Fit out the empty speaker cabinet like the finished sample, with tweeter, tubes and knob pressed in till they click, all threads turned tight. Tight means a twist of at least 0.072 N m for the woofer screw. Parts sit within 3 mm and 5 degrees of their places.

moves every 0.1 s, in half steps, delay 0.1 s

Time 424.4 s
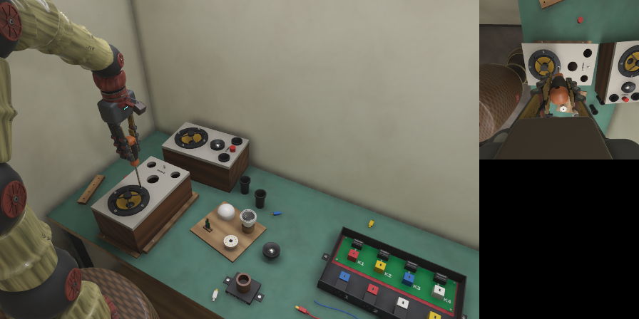C540 R425667452503600499553499585031e419542364

R502502496500606500500
R500502496500606500500
R500502496500602498500
R500502496500594498500
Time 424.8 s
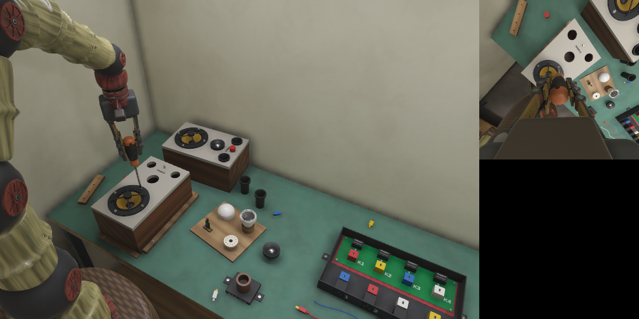C540 R425667452501600497596499527031e419542365

R502502496500588500500
R502502494500584500500
R502502494500582500500
R500502494500582498500
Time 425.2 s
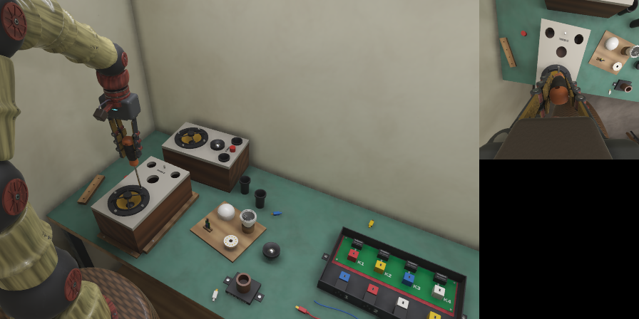C540 R425667452500600496594499465031e420542366

R500502496500580498500
R500502496500562498500
R500496496500488500500
hold
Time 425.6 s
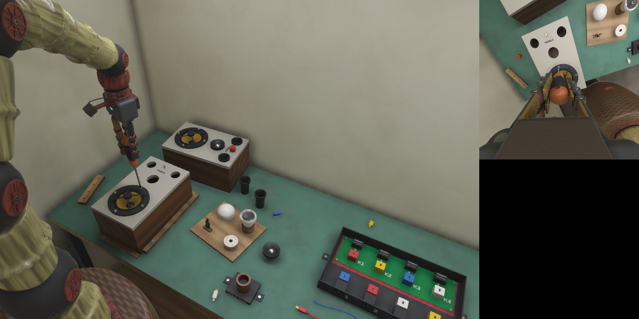C540 R425667452499600497564498423031e420542365

hold
hold
hold
R500500496500520500500
